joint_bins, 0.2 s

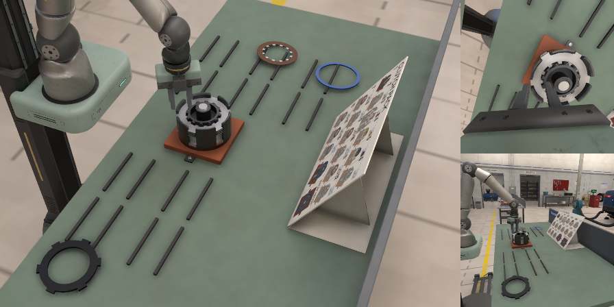R joints -12 10 -16 126 4 45 51, 419 -24 128, 0 0 -100, 85 52 0, 32. Torso joints 520. Base. Camera 1011 -1057 1178, -28 63 -73, 92 39 -1

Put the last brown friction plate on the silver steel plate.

121 128 134 122 126 134 128 75 128 128 128 128
